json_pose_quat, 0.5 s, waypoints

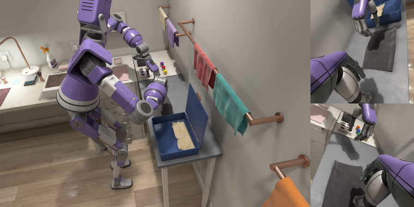R 396 0 821, -7 2 -100, 38 92 -1, 36, tips 15 21 125, 21 72 125, 4 72 125, -12 73 122. L 367 215 838, -10 9 -99, -66 74 14, 36, tips 15 -21 125, 21 -72 125, 4 -72 126, -13 -73 122. Base. Camera 232 -1137 1757, 8 75 -65, 99 -16 -6
{"right": {"position": [0.396, 0.000, 0.821], "rotation": [0.037, -0.195, -0.980, -0.004], "gripper": 0.036, "thumb": [0.015, 0.021, 0.125], "index": [0.021, 0.072, 0.125], "middle": [0.004, 0.072, 0.125], "ring": [-0.012, 0.073, 0.122]}, "left": {"position": [0.367, 0.215, 0.838], "rotation": [0.030, 0.358, -0.931, -0.062], "gripper": 0.036, "thumb": [0.015, -0.021, 0.125], "index": [0.021, -0.072, 0.125], "middle": [0.004, -0.072, 0.126], "ring": [-0.013, -0.073, 0.122]}, "base": [0.000, 0.000, 0.000]}

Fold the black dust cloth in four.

{"right": {"position": [0.413, 0.019, 0.792], "rotation": [0.034, 0.002, -0.999, -0.001]}, "left": {"rotation": [0.030, 0.359, -0.931, -0.062]}}
